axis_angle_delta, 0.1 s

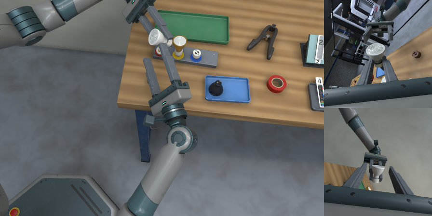R 627 -3 170, 45 88 17, 42 -38 83, 70. L 699 29 149, -16 -96 -24, -52 29 -81, 27. Camera 273 -370 845, 33 30 -89, 72 -70 3

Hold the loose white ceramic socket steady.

right position: -0.5 -1.3 0.3; rotation: 0.60 -0.34 0.72 0.1
left position: 0.2 -0.7 -0.6; rotation: -0.13 0.60 0.79 12.1; gripper: 1.8
